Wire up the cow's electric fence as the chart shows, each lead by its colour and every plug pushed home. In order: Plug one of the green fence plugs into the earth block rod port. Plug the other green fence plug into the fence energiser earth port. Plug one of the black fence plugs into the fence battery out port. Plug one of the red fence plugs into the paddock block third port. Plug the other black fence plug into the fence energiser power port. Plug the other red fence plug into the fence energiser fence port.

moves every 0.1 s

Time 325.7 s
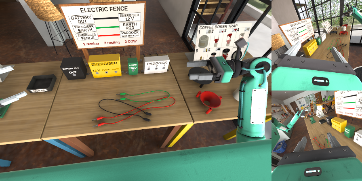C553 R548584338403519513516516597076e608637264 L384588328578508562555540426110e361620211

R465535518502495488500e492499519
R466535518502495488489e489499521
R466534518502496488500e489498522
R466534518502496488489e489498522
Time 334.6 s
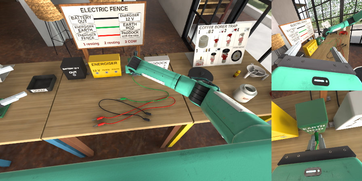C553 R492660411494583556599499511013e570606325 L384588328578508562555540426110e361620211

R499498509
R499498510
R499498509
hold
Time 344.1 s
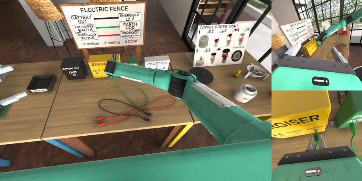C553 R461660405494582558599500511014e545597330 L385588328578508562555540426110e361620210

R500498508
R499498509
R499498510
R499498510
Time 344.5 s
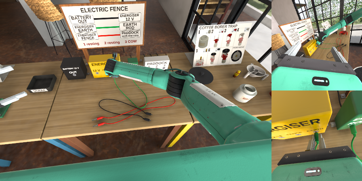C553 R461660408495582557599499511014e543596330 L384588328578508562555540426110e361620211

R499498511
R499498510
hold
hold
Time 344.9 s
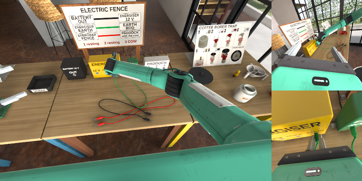C553 R461660409495582557599499511014e541596331 L384588328578508562555540426110e361620211

hold
R500498505
R501498501502500501515
R501498500
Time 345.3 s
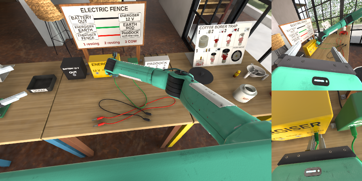C553 R461660408495582557599499510015e542596330 L384588328578508562555540426110e361620211

hold
hold
R501496496 L504499498500500500489
R502489491 L513504500500501501500
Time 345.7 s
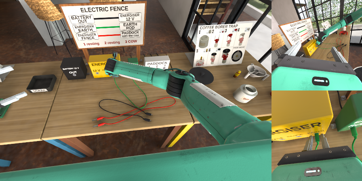C553 R461659408494581558599500511029e543596330 L385588328578508562555540426109e362620210

R505480485 L524510502499502502480
R512470477500498500500 L537516503497504505500
R522465471501497500500 L547521503495506508489
R533469471501496500500 L552523503493508510500
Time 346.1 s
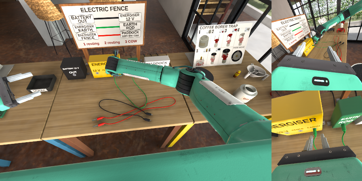C553 R466648399493581559599500513029e556594332 L400595329581516557548540422078e361619211

R542477474500495500500 L552524503493508510490
R547484477500495500500 L550524503494508510500
R549488478500496500500 L550525503494508510489
R551489479500496500500e556492490 L550525503493508510500e496498532
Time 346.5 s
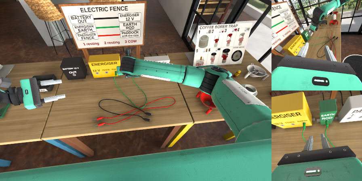C553 R482641390489580559598500519029e580592330 L418605331583531546534538414058e356615219

R551489479500495500500e556490486 L550524503493508509490e501504537
R551489479500495500500e555490482 L551524503493508509500e506507540
R551490478500495500500e553489479 L550524503494508510489e512510543
R551489478500495500500e553487475 L549524503494508510500e517513545
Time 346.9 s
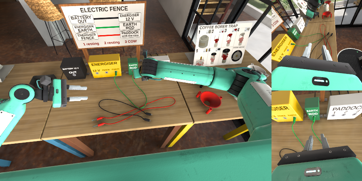C553 R506636379484580558596500527029e604587323 L443617333582548530516532407036e358618236

R551490479500496500500e551486472 L549524503493507510492e522515545
R550489479501496500500e550486468 L549524503493507510500
R550489479501495500500e548482465 L549523503494508509500
R550490478500495500500 L548523502494508509500
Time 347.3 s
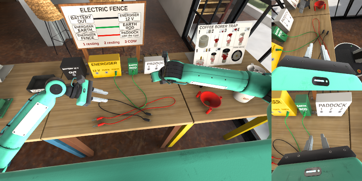C553 R524632371480579558595500533029e626580309 L461626334577561518502525403028e369624255

R550489478500495500500 L548523502494508510500
R550489478500495500500 L548524502493508510500
R549490479500495500500 L547525502493508509500
R548490479500496500500 L545527501494508509500
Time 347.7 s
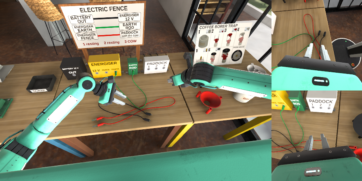C553 R548627361475579556591500540029e644571288 L485639336568574500486513402028e385628272

R546489479501496500500 L543529499494508509500
R537491483 L541531497494507509500
R526494488500498499500 L537533496495507508500
R513497494 L528529496497504506500
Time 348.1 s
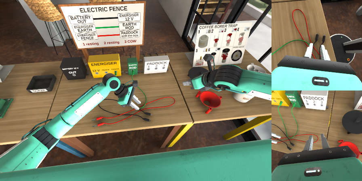C553 R565623354473579555590500544029e653562270 L502652335556581486473502404028e402629284

R503498498 L518522496499502503500
L507511497
L501502498500500499500
L499499499
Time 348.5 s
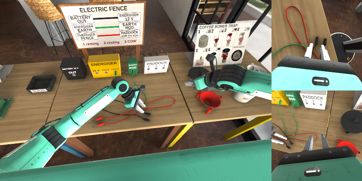C553 R566623354473579555590499545029e653561268 L508658334554583484471500404028e407631284

hold
hold
hold
R498499498 L498498499
hold
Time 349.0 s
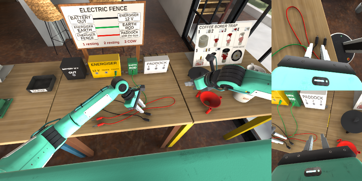C553 R566623353473579555590499544029e653561269 L507658334554582484472500404028e407631284

R498499499
hold
hold
hold
L505507497500500500497
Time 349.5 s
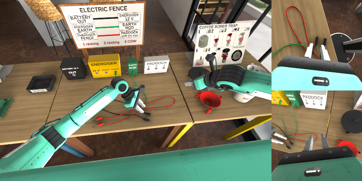C553 R565623354473579555590499545029e653561269 L507658334554582484472500404028e406631284

L511515495500500500495
L515521495500501500500
L515521495501501500500
L511517495
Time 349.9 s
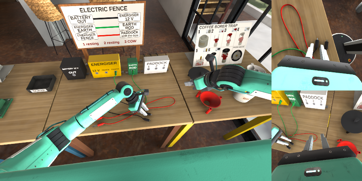C553 R565623354473579555590500545029e653561269 L513667333554583483470500404023e411633283

L507510497
L503504498
hold
hold
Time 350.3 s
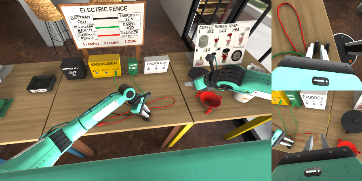C553 R565623354473579555590499545029e653561269 L515669332554583484471500404023e413634282

L500501499500500500477
hold
hold
hold
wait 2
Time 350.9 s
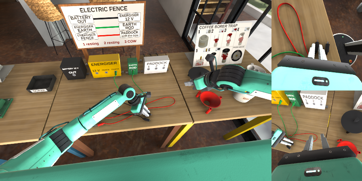C553 R565623354473579555590499545029e653561269 L515669332554583484471500404013e413634282

L494489501
L488477503500499500500
L480468507500493500500
L473465510500487500500e477493500
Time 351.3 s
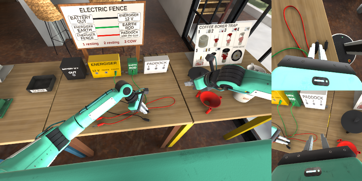C553 R565623354473579555590500545029e653561269 L512663333554583485473500404013e409632283

L466470512500483500500e473494495
L462478513500482500500
L459487514500481500500
L458493514500481500500
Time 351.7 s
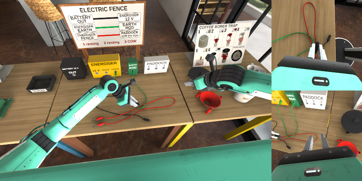C553 R565623354473579555590499545029e653561269 L495651340556583501502500400013e397631279

L457497513500481500500
L456499514500481500500
L456499514500481500500
L456499513500481500500e478496482
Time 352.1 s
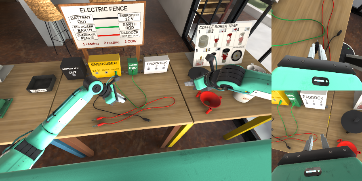C553 R566623354473579555590499545029e653561269 L477651347554583517530500405013e387631270

L456499513500481500500e479495483
L455500513500481501500
L455499514500481501500
L456499514500481500500e493504482
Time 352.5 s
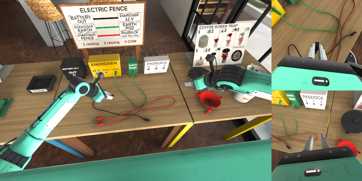C553 R566623354473579555590499545029e653561269 L458651353546583531556500417013e379629262

L455499513501481500500e508515479
L455500512501481500500e522523478
L455500513500481501500e530525482
L455501513500481501500e535523488
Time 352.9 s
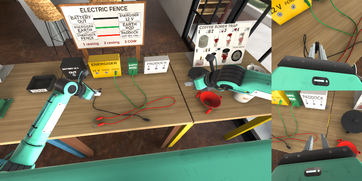C553 R566623354473579555590499545029e653561269 L438650359536582544577500436013e385637253

L455501512500481501500e539522493
L455500512500481500500e542519498
L454500512500480500500e544516504
L454500512500480501500e546512510
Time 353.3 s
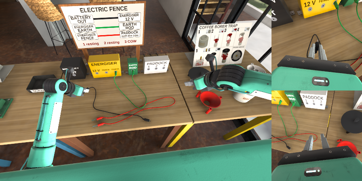C553 R566623354473579555590499544029e653561269 L418651365523582552592499461013e402645252

L455501513500481501500e546508517
L456502515500481501500e545503524
L458504519500480501500e544497530
L461506523500480501500e543491536
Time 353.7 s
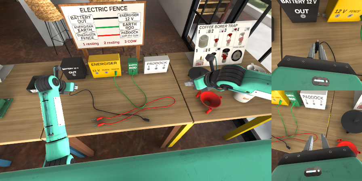C553 R566623354473579555590499544029e653561269 L399651372506582556599500489013e421647261

L466510529500482501500e541485542
L472513534500484500500e536480545
L483512532500490500500e524480538
L493509525e509486525
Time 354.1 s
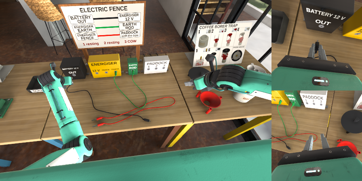C553 R566623354473579555590500544029e653561269 L387657385494583556599499511013e435640277

L498504514e502493512
hold
R499499498 L501499500
hold
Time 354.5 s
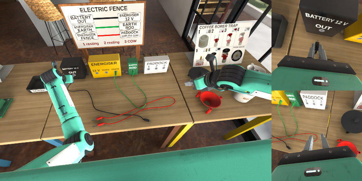C553 R566623354473579555590499544029e653561269 L386658389493582556599500512013e435638280

hold
hold
L500499502
L500499505
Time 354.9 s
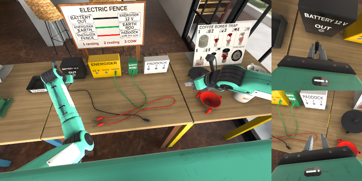C553 R566623353473579555590499545029e653561269 L387658389493582556599500512013e435638281

L500499506
L500499506
L500499506
L501500505
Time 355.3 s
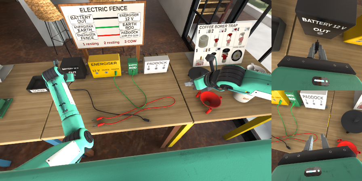C553 R566623353473579555590499545029e653561269 L387658393493583556599500512013e435636283

L501499505
L501499506
L500499506
L500499506
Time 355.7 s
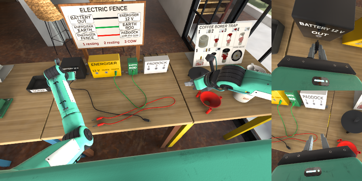C553 R566623353473579555590499545029e653561269 L388658395493582556599500512013e434635285

L500500505500501500500
L499500505
L499499505
L499499505
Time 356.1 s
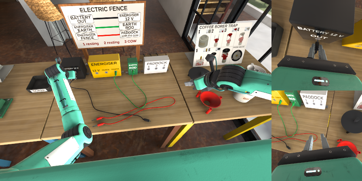C553 R566623353473579555590499545029e653561269 L388658398494583556599500511013e434633287

L499499505
L499499506
L499499507
L499499507
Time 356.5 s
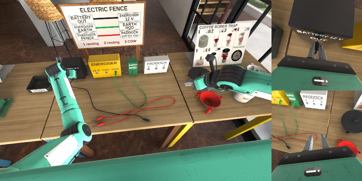C553 R566623354473579555590499545029e653561269 L387658400494583556599500511013e433632289

L498500508
L498500510
L498500510
L498500511
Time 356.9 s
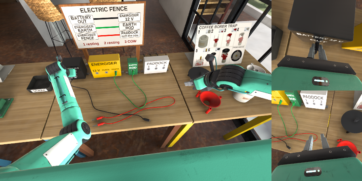C553 R565623354473579555590499545029e653561270 L387658402494584555599500511013e432631291

L498500511
hold
hold
hold
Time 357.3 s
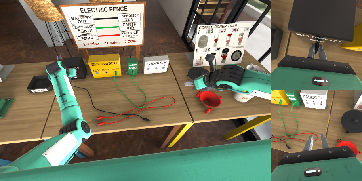C553 R565623355473579555590499545029e653562271 L387658402494584554599500511013e431630292

L499500505
L500500500504500501515
L500500500
L500500499502500500500
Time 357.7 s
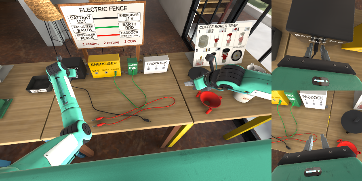C553 R566623354473579555590500545029e653561269 L387658401493583555599501511028e433631289

hold
R498498497 L500496496
R488501496500498500500 L500490493
R475504495500495500500e493507519 L501482487e501504495
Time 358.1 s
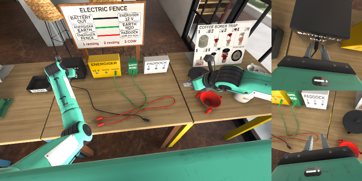C553 R564623353472579555589500545029e653562270 L388656400494582556599500511028e433632289

R461507493500490500500e489511528 L503473477500503500500e502507490
R451508491500485499500 L504467467501505500500e504509487
R448509488499482499500 L506467461501507500500e505511484
R448509488499481499500 L508471457501508500500e505512482
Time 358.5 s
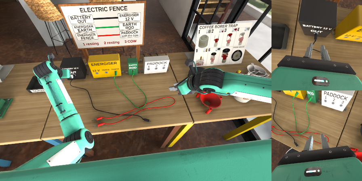C553 R542628349461580546576499565029e647567283 L390642385498582558600501503028e435636282

R447509489500481499500 L508476454501508500500e504513479
R447509489500482499500 L508479452501508500500e504513478
R448509489500482499500 L508481452501508499500e503512478
R448508489500481499500 L509481452501508499500
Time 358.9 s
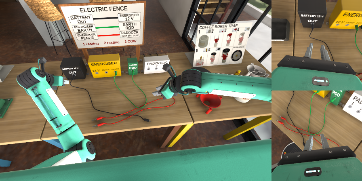C553 R522632345452580535558499582029e636575298 L394634367504580559600500493028e437642273

R448509488500481499500 L509482451501508500500
R449509488499482500500 L509482451501508500500
R449509488499482500500e462509533 L509482451501508500500e499508482
R449509488500481499500e459506533 L509482454501507500500e497507484
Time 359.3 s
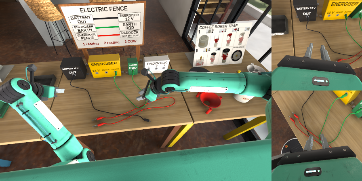C553 R498637340444581518529499596029e621580313 L398625344511579560598501480028e439646264

R450509488500481499500e457506531 L507486463500505499500e496505487
R450509488500482499500e455506527 L504490474500504499500e487505486
R450510488500482499500e453506525 L502495486e486504489
R451512487499481499500e452507522
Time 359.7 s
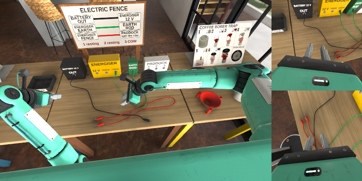C553 R476642335443582501501499600029e602583326 L400622335514579560597501476028e435648258

R453514487499481499500e451509518
R455517487500482500500e451510514 L500499499
R457522487500482500500
R461525487500484499500
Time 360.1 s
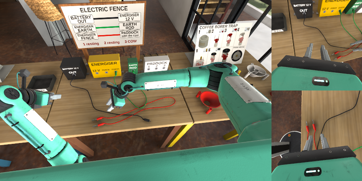C553 R457650330445582485474500597029e580587332 L400622335514579560597500476028e435649257

R471523489500489499500
R482519493500495500500
R492510496
hold
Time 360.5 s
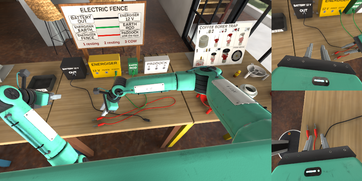C553 R449657328447583481467500594029e569592332 L400622335515579560597500476028e435649257

hold
R501500500
hold
hold
R501499499 L502499499
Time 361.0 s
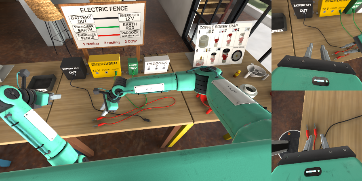C553 R450657328447583481467500594029e569592332 L400622335515579560597500476028e435648257

R502499499
hold
hold
hold
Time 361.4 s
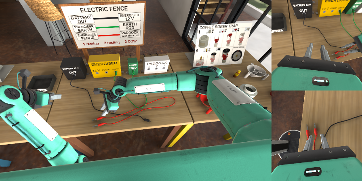C553 R450657328447583481467500594029e570592332 L401622335515579560597500476028e435649257

R496508496500499500497
R492518493
R488524491
R486524492501500500500
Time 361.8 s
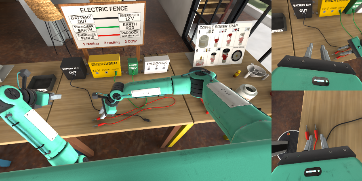C553 R446666325447583481466501594026e566596331 L401622335515579560597500476028e436649257

R489520494
R493512496 L501499499
R497505498500500500497
hold
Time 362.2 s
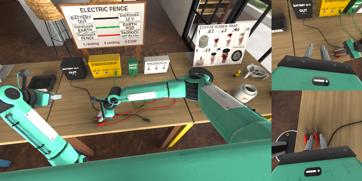C553 R443670324447583481466500594023e561600329 L401622335515579560597500476028e435649257

hold
R500500499501500500478
hold
hold
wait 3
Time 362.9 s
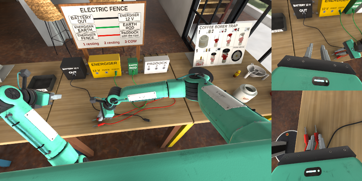C553 R443670324447583481466500594014e561600329 L401622335515579560597500476028e436649258

R504489503500501500500
R510478506500502500500
R517467511500507501500
R525464516500512501500
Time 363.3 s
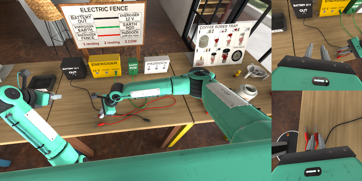C553 R447662327446583484471500596014e567595331 L401622335515579560597500476028e436649257

R531469520500516500500e535482503
R535478523500518500500e536484500
R538487524500519500500
R540493525500519500500
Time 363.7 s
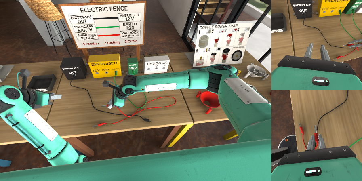C553 R461652337444583498496500600014e583589331 L401622335515579560597500476028e436649257

R541498524500518500500
R541499524500518500500
R541500524500519500500
R541500525500519500500
